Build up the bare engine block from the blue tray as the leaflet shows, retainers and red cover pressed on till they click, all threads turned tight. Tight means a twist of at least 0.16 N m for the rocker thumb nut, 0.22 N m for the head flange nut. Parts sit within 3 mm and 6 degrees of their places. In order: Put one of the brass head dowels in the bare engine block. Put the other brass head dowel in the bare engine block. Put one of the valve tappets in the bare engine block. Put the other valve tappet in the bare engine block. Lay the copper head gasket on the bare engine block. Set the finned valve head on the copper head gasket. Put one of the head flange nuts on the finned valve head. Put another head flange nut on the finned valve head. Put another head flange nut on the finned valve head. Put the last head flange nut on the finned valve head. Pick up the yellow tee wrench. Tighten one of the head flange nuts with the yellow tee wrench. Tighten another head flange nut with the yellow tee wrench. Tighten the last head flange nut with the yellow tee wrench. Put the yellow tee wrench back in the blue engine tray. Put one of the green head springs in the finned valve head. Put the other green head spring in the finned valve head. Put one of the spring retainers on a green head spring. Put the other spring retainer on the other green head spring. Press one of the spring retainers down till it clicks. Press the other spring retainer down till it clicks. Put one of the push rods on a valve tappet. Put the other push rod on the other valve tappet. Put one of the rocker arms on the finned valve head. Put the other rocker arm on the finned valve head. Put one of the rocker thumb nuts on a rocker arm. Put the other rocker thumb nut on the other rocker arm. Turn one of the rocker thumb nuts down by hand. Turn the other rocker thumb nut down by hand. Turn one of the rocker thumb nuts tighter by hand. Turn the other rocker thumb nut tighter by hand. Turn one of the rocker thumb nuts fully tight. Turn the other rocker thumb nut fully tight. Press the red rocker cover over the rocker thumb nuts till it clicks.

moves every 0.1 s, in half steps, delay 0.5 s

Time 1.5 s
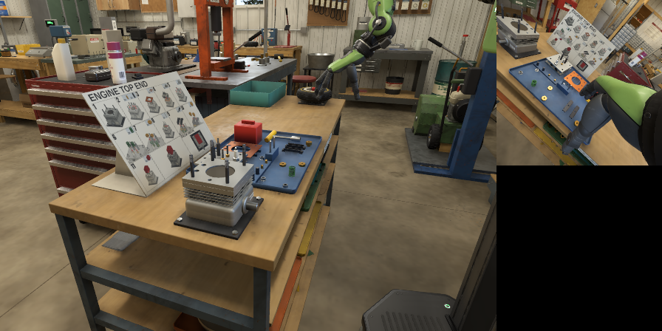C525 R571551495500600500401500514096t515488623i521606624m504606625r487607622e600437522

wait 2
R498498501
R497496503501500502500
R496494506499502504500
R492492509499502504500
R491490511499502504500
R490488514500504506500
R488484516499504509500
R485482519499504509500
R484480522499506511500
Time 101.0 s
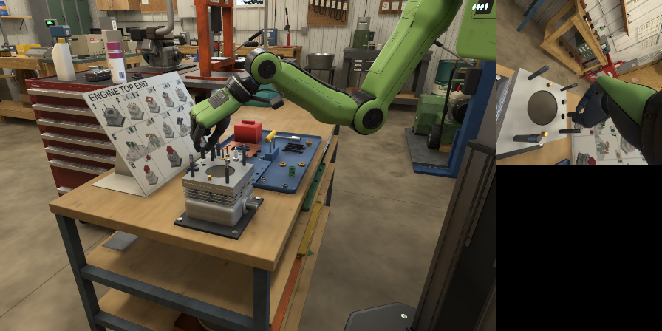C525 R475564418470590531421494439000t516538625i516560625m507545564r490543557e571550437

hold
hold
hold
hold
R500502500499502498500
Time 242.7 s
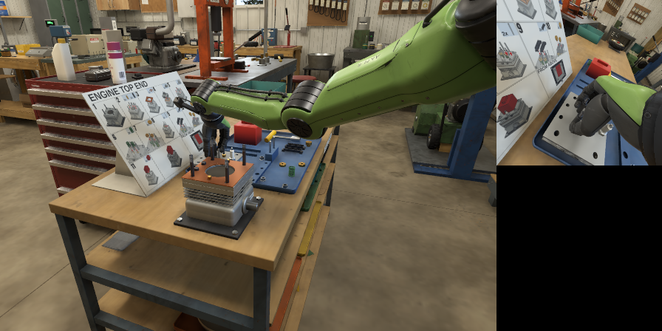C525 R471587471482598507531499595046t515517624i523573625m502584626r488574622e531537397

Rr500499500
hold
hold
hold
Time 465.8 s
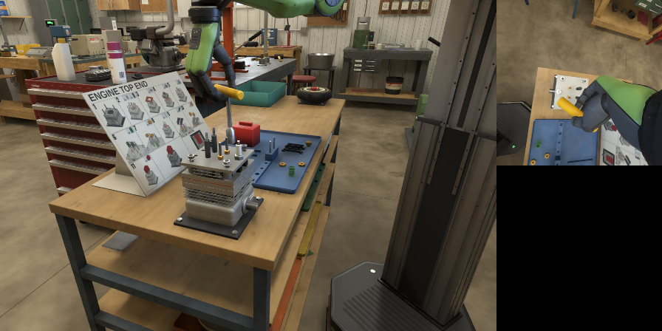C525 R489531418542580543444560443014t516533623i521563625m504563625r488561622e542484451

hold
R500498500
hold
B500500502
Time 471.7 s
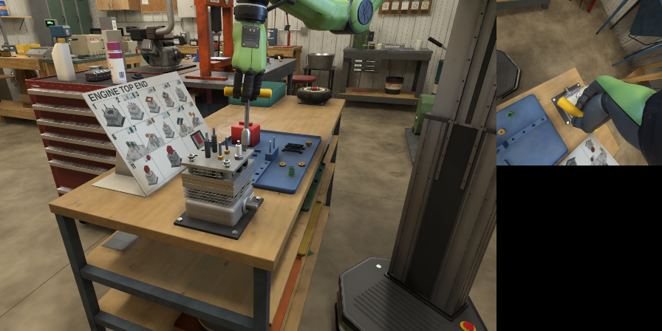C525 R501532419487584552501553415015t516532623i520562625m504562624r488560621e561494455

R485504492503538491500
R485500492503540491500
R487500494504540492500
R488502495504538492500
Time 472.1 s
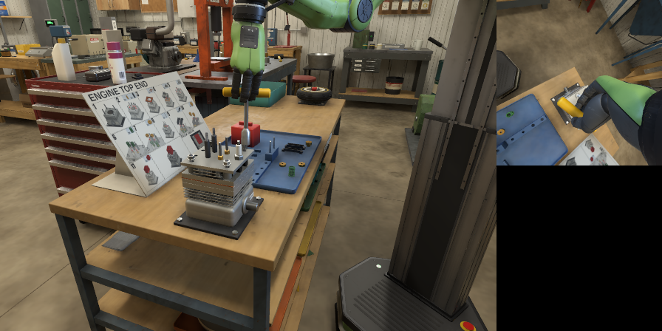C525 R500532419488584552500553415015t515532623i520561624m504562624r488560621e560493455

R488502495504538492500
R489502497504542494500
R489498499503552497500
R493496504502564499500
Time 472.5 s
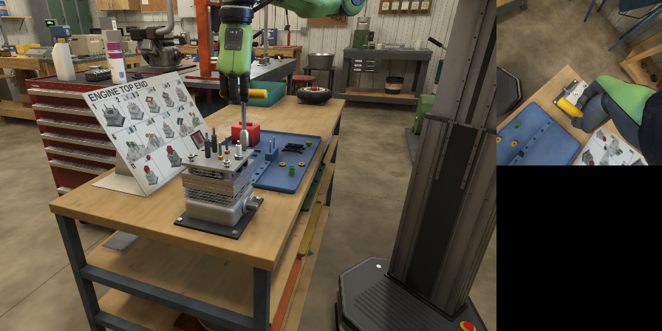C525 R498533417511583555478556420015t515532623i520562624m504562624r488560621e554482452

R496498506501572502500
R497498509501576502500
R497498509503578501500
R499500509503570501500
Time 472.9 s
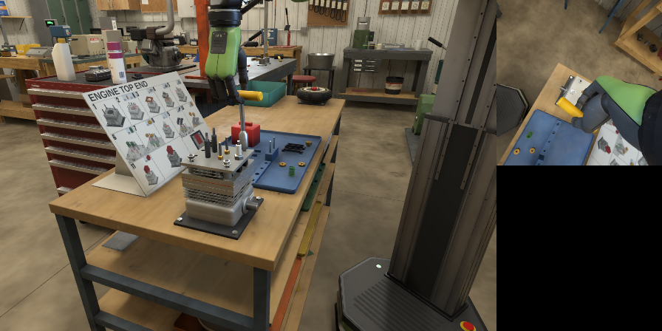C525 R497533417530580552460560431015t516532623i520562624m504562624r488560621e549471451

R501500504501522502500
R504500499500472500500
R504500494499450498500
R504498494499456498500
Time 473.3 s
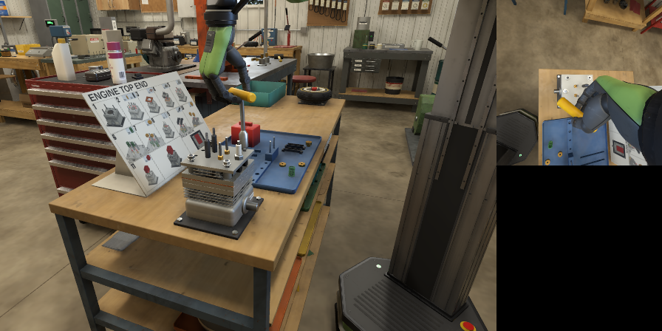C525 R497533417554580527428560467015t515532623i520562624m504562624r488560621e548473454

R502500499500494500500
R499500503500528500500
R499500504500522500500
R500498500500500500500
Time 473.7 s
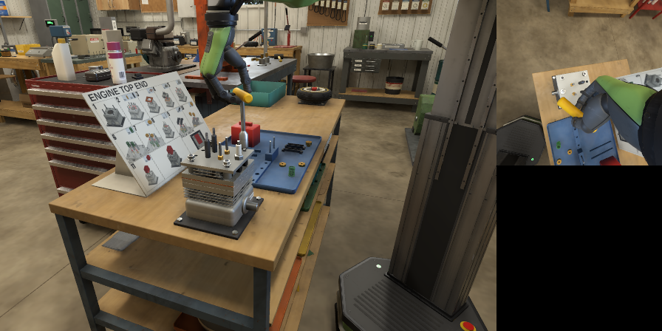C525 R497533418554580527428560466015t516532623i520562624m504562624r488560621e549475454

R501498497500492500500
R501498497
hold
hold
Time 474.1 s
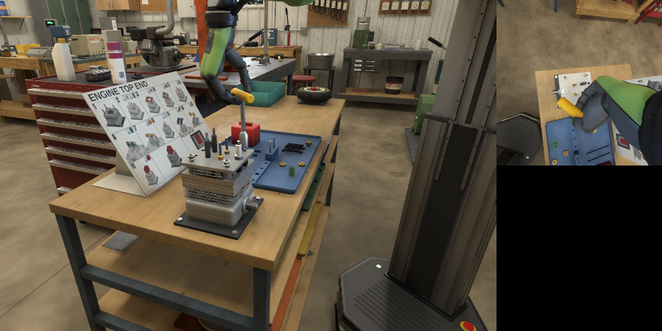C525 R497534418554580528428560466015t516532623i520562624m504562624r488560621e548474454

Rt500513497i500492498r500499500
Rt500504499i500497499m500499499r500499500
Rt500499500i500501500m500501500r500501500
Rt500498500i500502500m500502500r500502500
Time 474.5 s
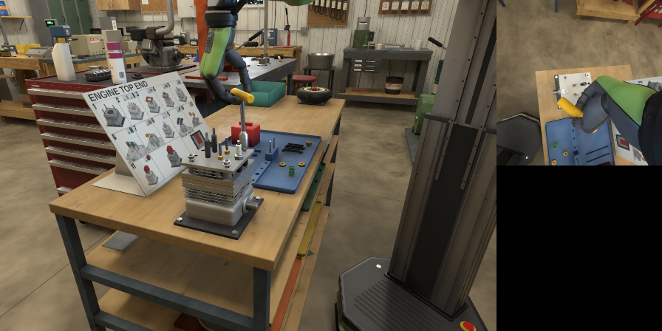C525 R497534417553580529429560463015t516532623i520562624m504562624r488560621e548474454

Rt500497500i500503500m500503500r500504500
Rt500496500i500504500m500504500r500505500
Rt500488500i500512500m500513500r500515500
Rt500482501i500518501m500518501r500515501
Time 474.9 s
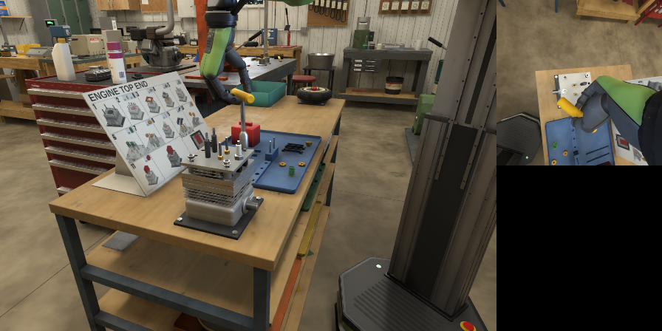C525 R497534418553580529429560463017t516531624i520563625m504563624r488560621e548474454

Rm500515501r500514500
Rt500491500r500510500
hold
hold
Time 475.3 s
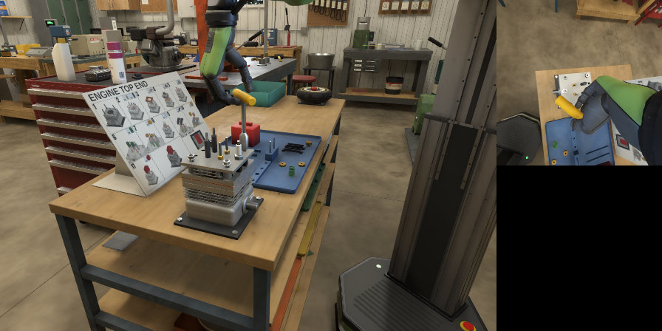C525 R497533418553580529429560463025t515527624i520567625m504567624r488565621e548474454

hold
hold
hold
hold
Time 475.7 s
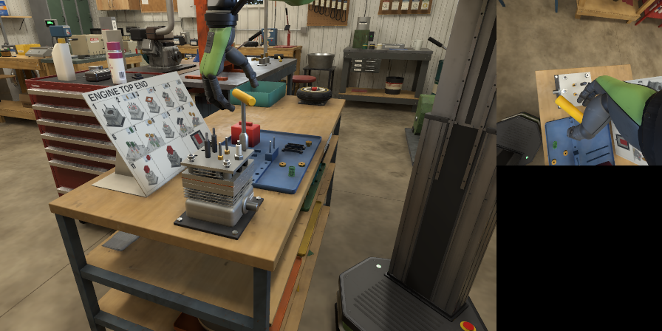C525 R497533418553580529429560463058t515511624i520584626m504584625r488583622e548474454

hold
R500494500
R500488500
R500476500
R500466500
R497460499499500503500
R493460498496500508500
R484474497491500518500
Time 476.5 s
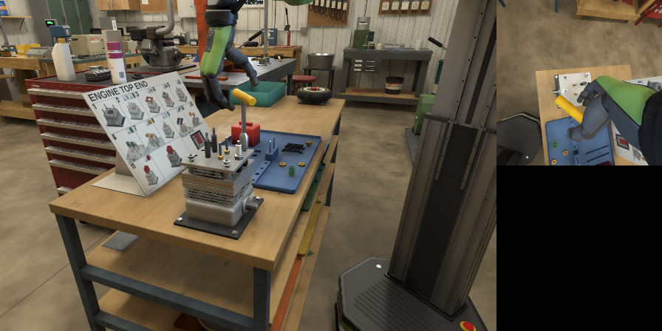C525 R497533418553580529429560463059t515510624i520584626m504584625r488585622e548474454

R480490496485502526500
R480502498483502531500
R484504501483500531500
R489500504483500531500
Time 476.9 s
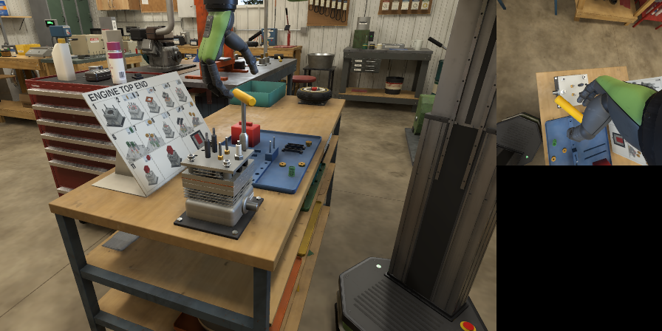C525 R496525417550582528427558462059t515510624i520584626m504584625r488585622e549475454

R493494504483500533500
R500490506483500533500
R507486508483500531500
R509484510487500525500
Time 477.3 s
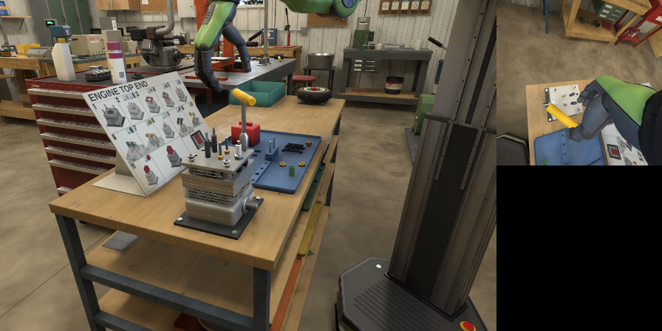C525 R491524416532593517417536457059t515510624i520584626m504584625r488585622e554488459

R509486508491500518500
R505492503495500510500
R502498499
hold
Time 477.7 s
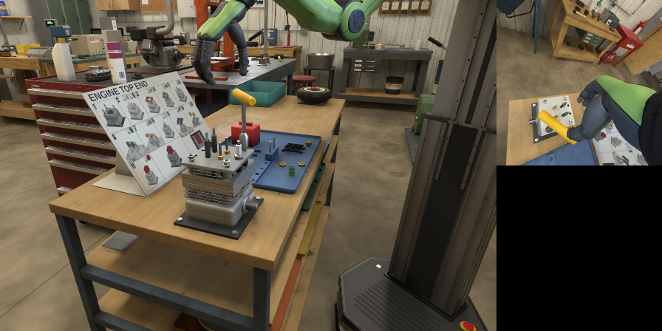C525 R490523417511599506412513454059t515510624i520584626m504584625r488585622e559498463

hold
hold
hold
hold
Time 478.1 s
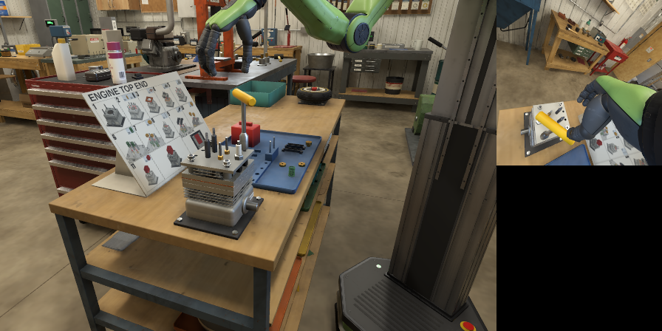C525 R491520418500600500411500454059t515510624i520584626m504584625r488585622e565505468

hold
R499502498t504502501i501504499m500501500
Rt529516499i502518497m500512501r500505500
Rt550540487i503537489m500534499r499514499
Rt548562469i504545480m500555486r497535493
Rt519570456i504535479m500548481r495551479
Rt489556463m500527483r496541478
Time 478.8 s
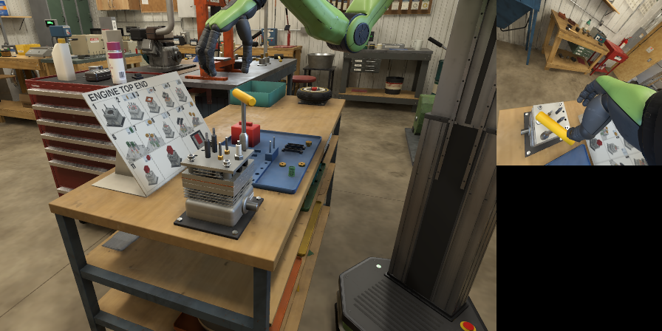C525 R490520418500600500411500454059t516510624i520584626m504584625r488585622e565505468

Rt483530479i501509491m500511491
Rt492508496i499501500m500503498
Rt498494506i494478518m500479513r500493506
Rt494479512i491445529m500431517r502456521
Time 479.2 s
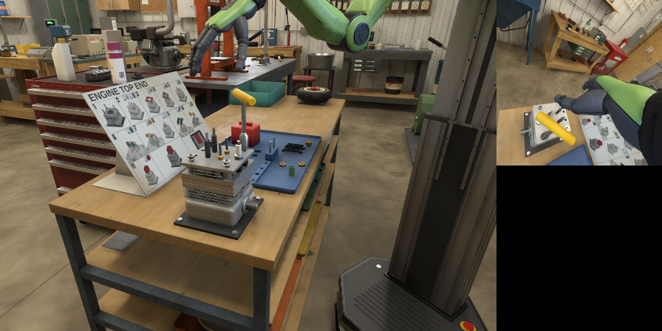C525 R490521418500600500411500454055t573560604i524628611m504632619r486612619e565505468

Rt482466510i492421521m501404483r505412504
Rt470457500i498433505m502425456r507413464
Rt473465493i501463497m501467458r506448450
Rt481477494i501486497
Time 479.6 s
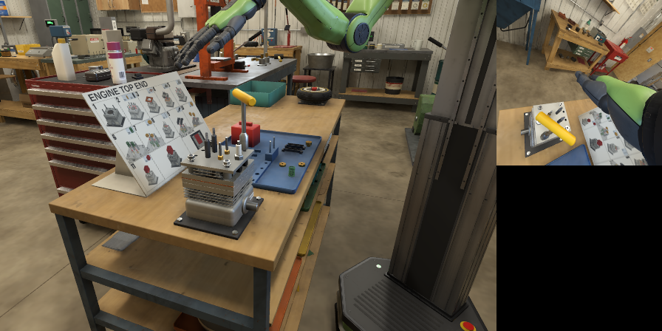C525 R490520418500600500411500454029t560600577i525640602m504648608r483643599e565505468

Rt492491497i500496499m501498493r500498491
Rt497498498i500498499m501500495r500500494
R500504500t499499499i500498499
R499510498t499499499
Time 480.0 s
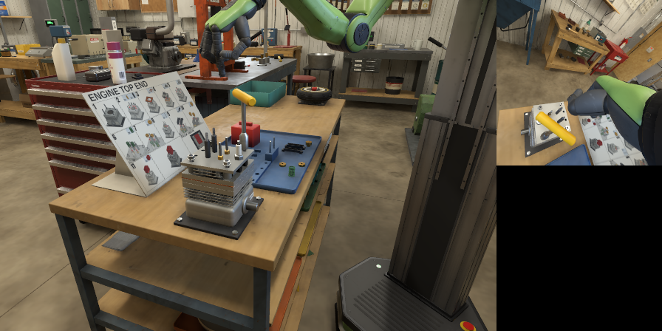C525 R490521418500600500411500454000t531555585i517553626m505544583r490542580e565505468

R499522498t499499499i500501500
R501536497500500500500t499500499i500502501
R502544499i500502501
R500544500t499501500
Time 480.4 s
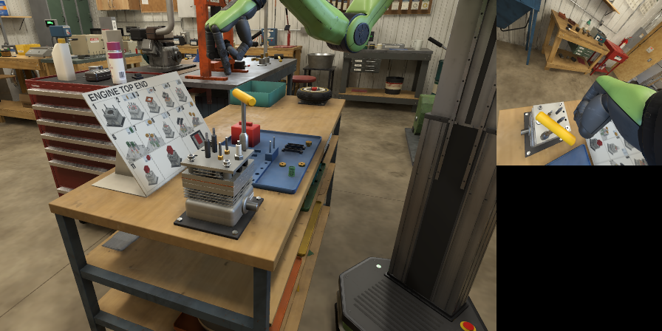C525 R490521418500600500411500454000t523545582i517549625m506543575r490540568e565505468

R500536500
R500522500
R502512506
R504504518500504500500
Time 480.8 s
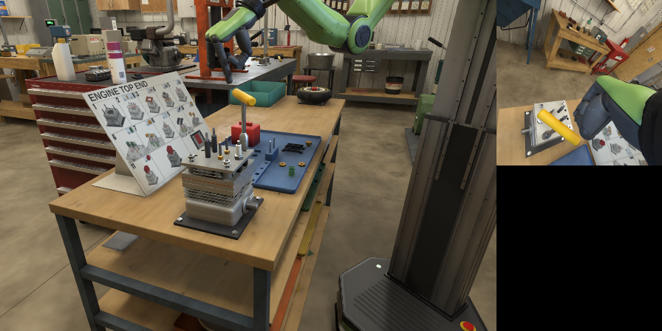C525 R490528418500600500411500454000t522544580i518547624m507544574r490540566e567507469

R512500530500508500500
R525500538500508500500
R541500535
R552500519500496500500
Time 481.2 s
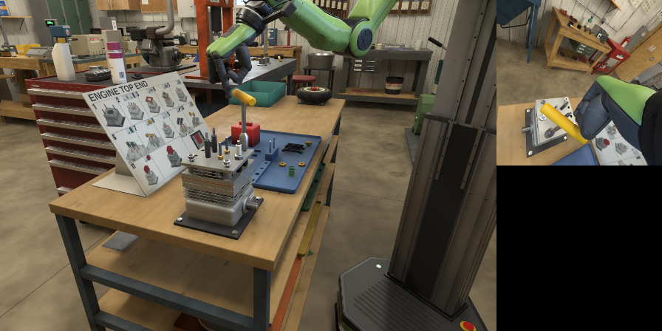C525 R490533418500600500411500454000t521544581i518548625m506544574r490540566e568508470

R556500497500490500500
R551500475502484499500i500498499
R537500459502480499500
R520502445500480500500
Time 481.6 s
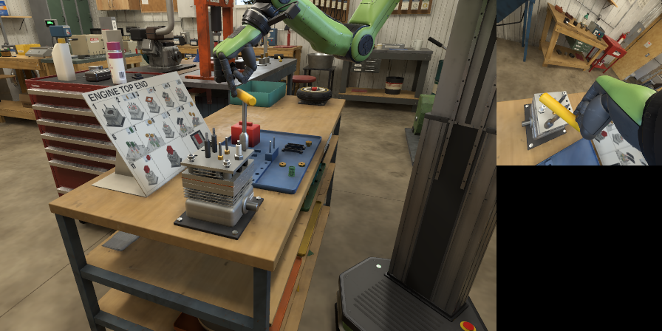C525 R494533424500600500409500458000t521544581i517549625m507544574r490540566e570511474

R499500444500484500500i499501500
R479500448499490498500i499502501
R462500460
R450500476500504500500
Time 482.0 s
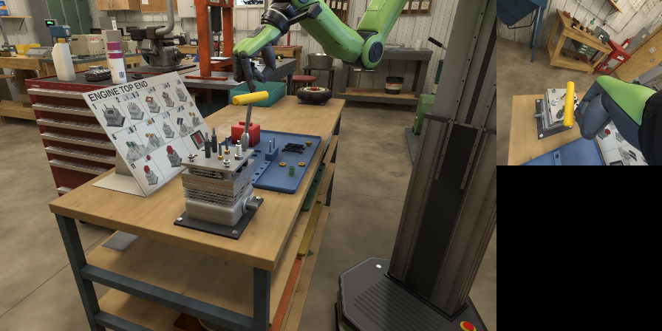C525 R505533423500600500413500450000t521544581i517548624m507544574r490540566e578516475

R447500498500510500500i500498499
R448498521501514502500
R460500538499516503500
R477500552498518501500i500499500
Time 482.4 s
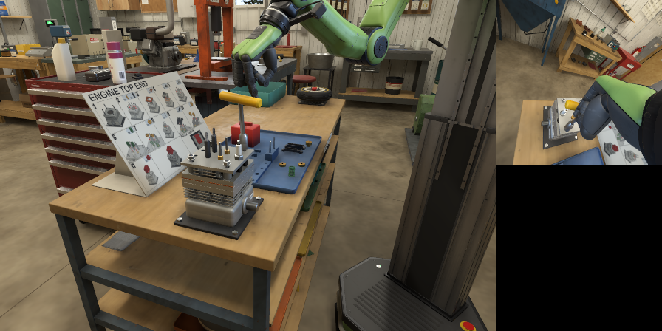C525 R502533411501600500419501442000t521544581i517549625m507544574r490540566e576512466

R499500555500516500500
R518500555500512500500
R535500543500506500500i499502501
R548500527
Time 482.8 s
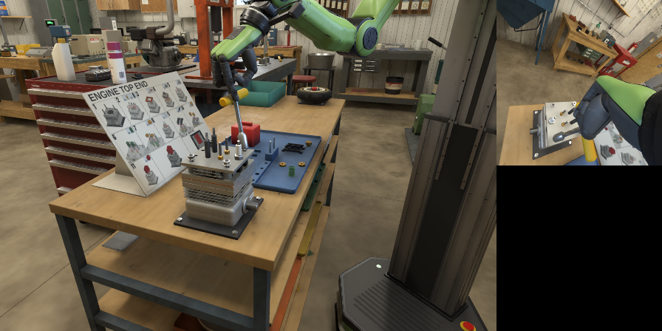C525 R492533413501600500415501448000t521544581i518546623m507544574r490540566e570508466

R554500506500492500500i499502500
R553502483500486500500
R542502466502482499500i499502501
R528502451501480497500i499503501
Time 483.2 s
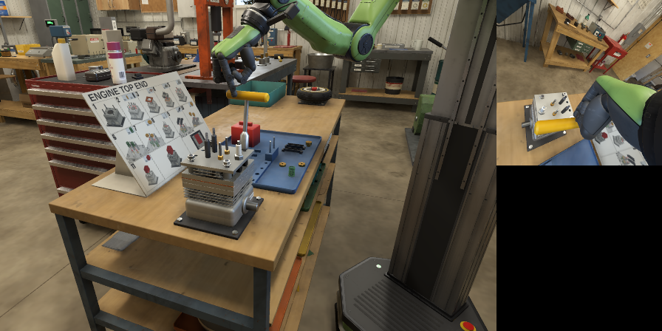C525 R494533425500600500409500458000t521544581i517546624m507544574r490540566e572512475

R507500443500482500500
R486500444500486500500
R468500453
R454500468500500500500i500499500
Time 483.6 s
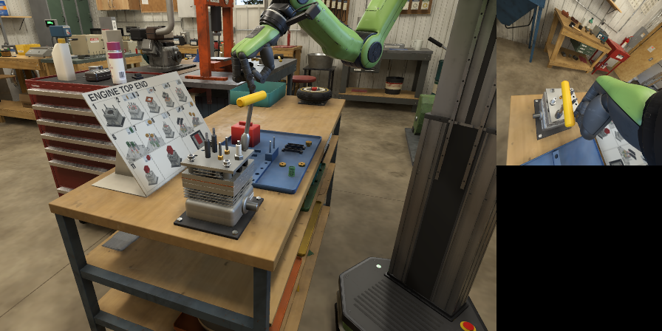C525 R504534424500600500413500452000t521544580i517547624m507544574r490540566e578516476

R448500489500508500500
R447498513498514501500
R455500531498516501500
R468500546500518500500
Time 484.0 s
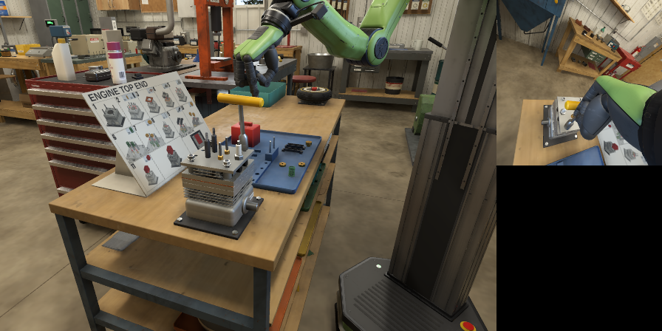C525 R503534412500600500419500441000t521544581i517549625m507544574r490540566e576512467

R488500554500516500500i499502501
R509500556501514502500
R530502549500510500500
R545500536500504500500
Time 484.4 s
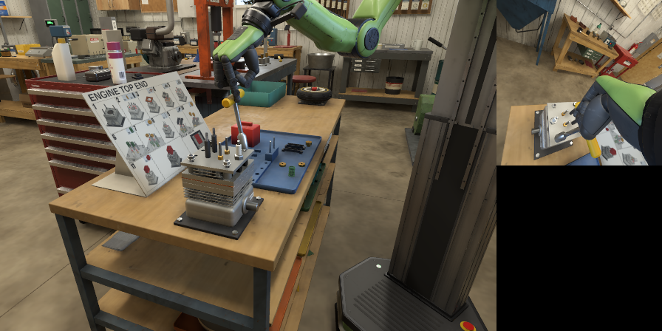C525 R493534412501600500415500447000t521544581i517547624m507544574r490540566e570508466

R551500515500496500500
R554500493502488499500
R548500472502482499500
R534502456500480500500
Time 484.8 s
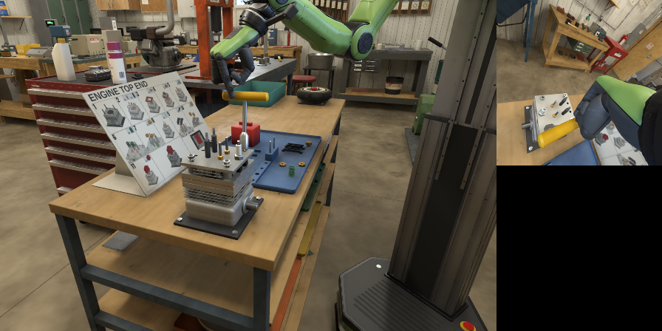C525 R492534423500600500410500457000t521544581i517549625m507544574r490540566e570510472

R516502445500482500500i500498499
R496500442500484500500
R475500449500490500500i500498499
R458500461500498500500i500499500
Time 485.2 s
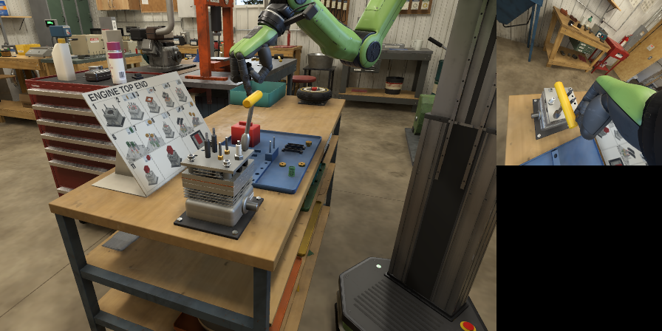C525 R504534424500600500413500451000t521544581i517550625m507544574r490540566e578516475

R450500480500506500500
R446498502500512500500i500499500
R451498524500514500500i500502500
R463500541501518502500
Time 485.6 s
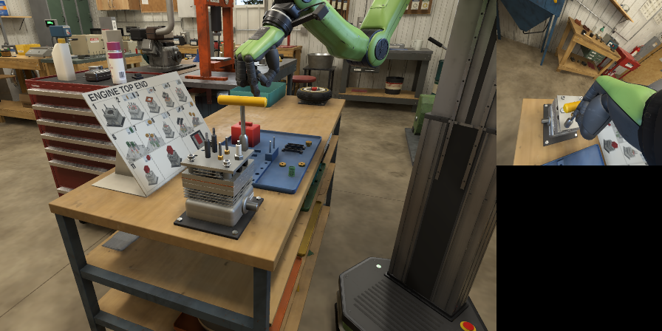C525 R505534414500600500419500442000t521544581i517547624m507544574r490540566e579515469

R481502552498518501500i499502500
R501500556500516500500
R521500552500512500500i499503500
R538500540
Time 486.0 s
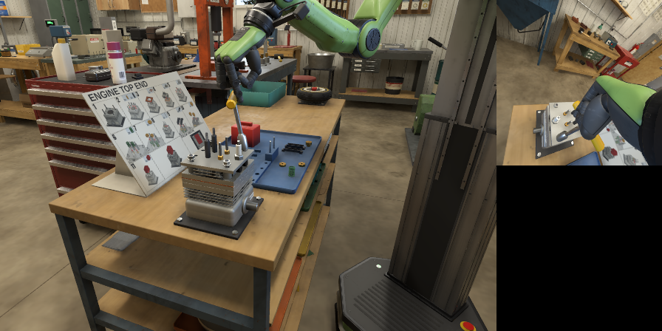C525 R494534411501600500416501446000t521544581i518546624m507544574r490540566e571509465

R550500524500498500500i499503501
R556500503502490499500i499504501
R550500480500484500500i499504501
R540502460500482500500
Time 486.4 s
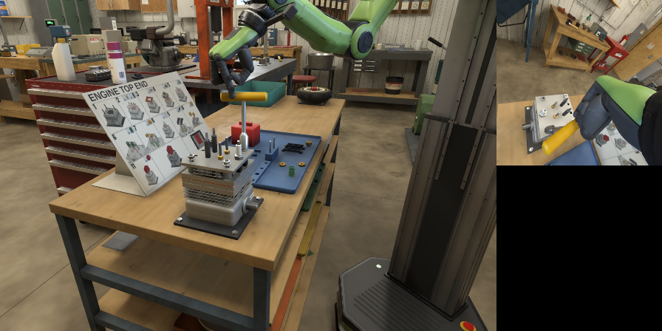C525 R492534422501600500410500456000t521544580i518546624m507544574r490540566e569510471

R523502448499480498500i499504501
R503500442502482499500
R483500447500488500500i499505501
R467500456
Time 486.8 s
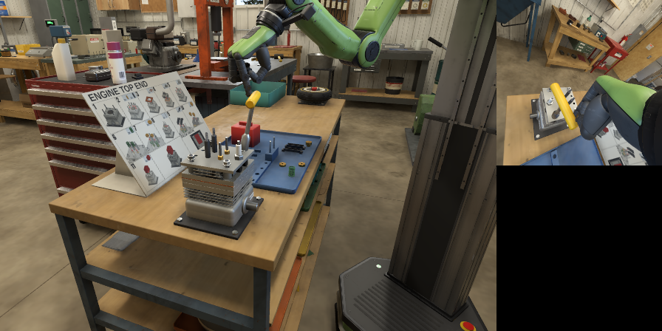C525 R503534424500600500412500452000t521544581i517547624m507544574r490540566e578516476

R454500473500502500500
R446500494500508500500
R456500506500510500500
R477500505
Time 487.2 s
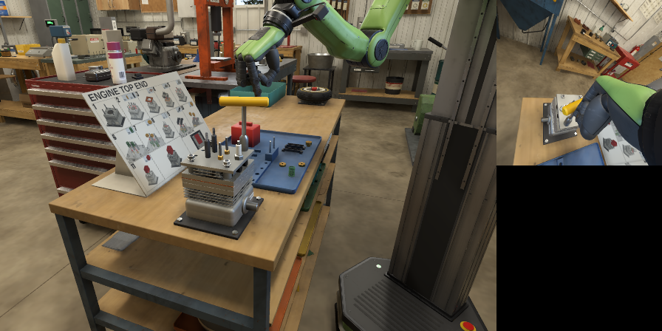C525 R505534415500600500418500442000t521544581i517548624m507544574r490540566e579515470

Ri499504501
hold
hold
R492500509500504500500i500502501
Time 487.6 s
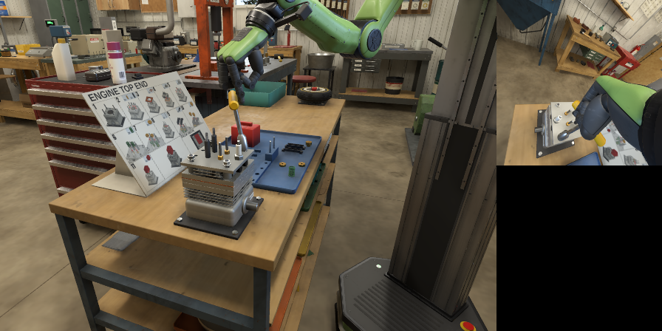C525 R496534411501600501417501445000t521544581i517548624m507544574r490540566e572509465

R484498516500506500500i500501500
R490494509i500499500
R501486502
R505470496
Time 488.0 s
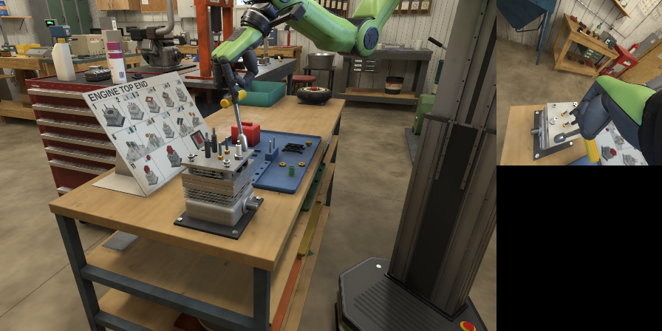C525 R494534411501600500416501446000t521544581i517548625m507544574r490540566e570508465

R503456497
R502448499
R500452500
R498464501
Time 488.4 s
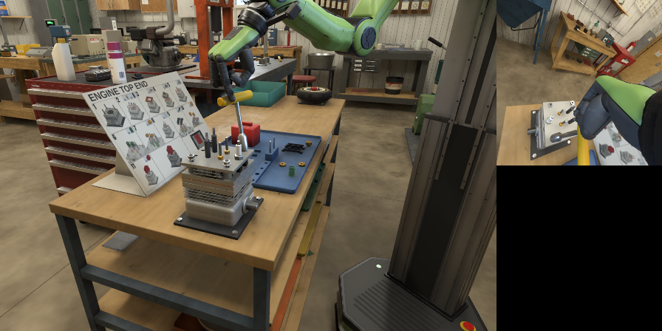C525 R492533413501600500415501448000t521544581i517548625m507544574r490540566e569507466

R500480500
hold
hold
hold
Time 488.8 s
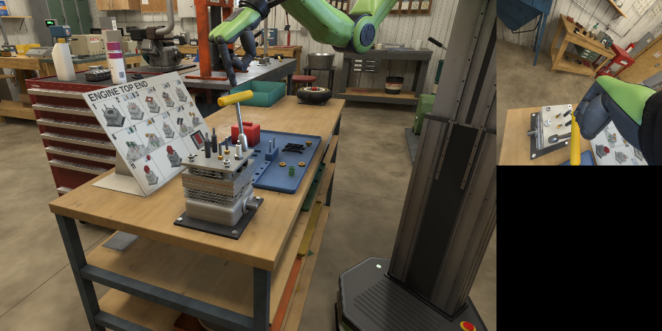C525 R493523412500600500415500448000t521544581i517547624m507544574r490540566e567505465

Ri500501500
Rt499500508i499509503m499500504r500500501
Rt498491529i499528505m499502521r500498514
Rt496467542i501544503m498522542r498507537
Rt495449532i503540499m498555543r496544552
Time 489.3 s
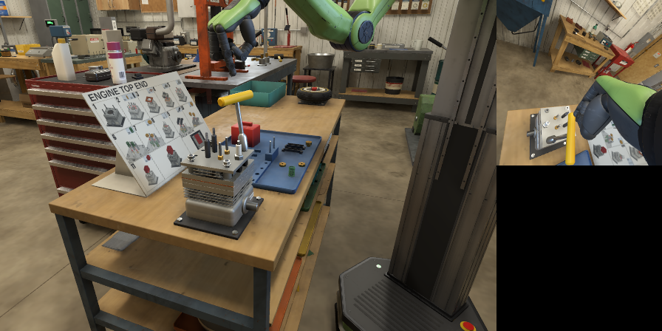C525 R493520413501600500415501448000t521544581i517547624m507544574r490540566e566504464

Rt497456513i505530495m499552526r496561539
Rt498474499m500535508r499550515
Rt499490498m500517500r502527500
Rr501513498
Rm500504499
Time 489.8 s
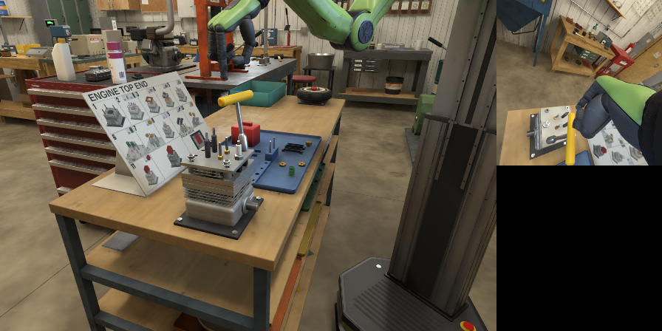C525 R493520412501600500415501448012t519535611i516576629m505547599r490538584e566504464

Rt500501500i500499500m500499499r500500499
R501502502507490502500t500509501i500491500m500490500r500489500
R503508503517478501500t500516501i500490500m500488500r500488500
R506514506532458500500t500514501i500492499m500488500r500488500
